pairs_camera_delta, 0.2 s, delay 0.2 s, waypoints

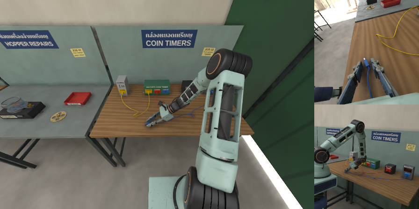R -54 131 761, -76 52 38, -13 -70 71, 32. Base. Camera 650, 0 -71 -70

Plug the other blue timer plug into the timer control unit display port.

position x=+0 y=+0 z=+0 rotation rx=+0.6 ry=+0.2 rz=-0.5 grip=-32 | base forward=+0 left=+0 turn_left=+0.0
